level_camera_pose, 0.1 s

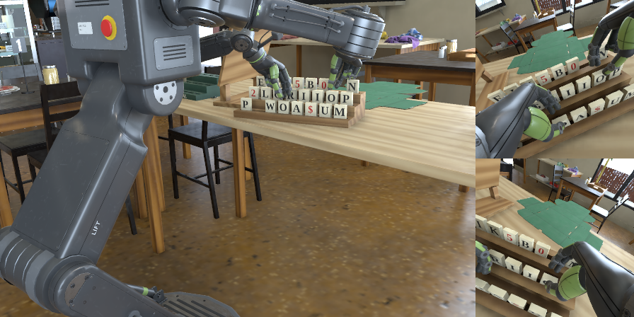R 283 235 1385, -30 94 18, 51 0 86, 23, tips 15 28 124, 24 66 125, 7 65 125, -10 40 66, -21 39 60. L 132 263 1411, 29 94 -17, -51 0 -86, 22, tips 15 -29 125, 24 -66 125, 6 -65 125, -10 -40 66, -22 -39 59. Base. Camera 1127, -1 32 95, 100 4 0
R571559596470594518551500586023t500500500i500500500m500500500r500500500l500500500 L533566603529594483449500414022t500500500i500500500m500500500r500500500l500500500 B500500500

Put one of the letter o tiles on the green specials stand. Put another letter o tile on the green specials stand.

R571563596470594518551500586015t500504500i500496500m500495500 L533570603529594483449501414014t500495500i500504500m500505500
